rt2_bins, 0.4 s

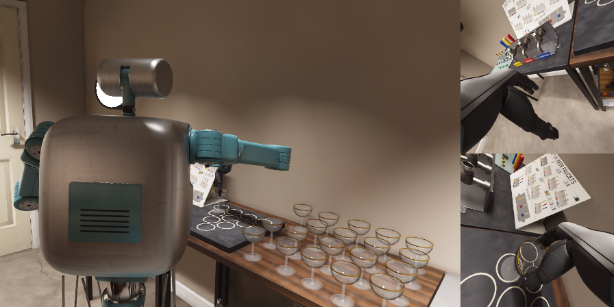R 545 -283 138, 0 0 -100, 100 9 0, 74, tips 15 3 125, 21 93 126, 4 92 125. L 347 115 91, 0 0 -100, -100 0 0, 88, tips 15 5 124, 21 -98 125, 4 -98 125. Base. Camera -902 -270 555, 99 -4 -16, -3 -100 4

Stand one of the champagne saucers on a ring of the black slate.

0 132 136 120 122 126 128 97 128 126 128 128 130 128 128 129 128 128 128 128 128 128 128 21 128 128 128 128 128 128 128 128 128 128 128 128
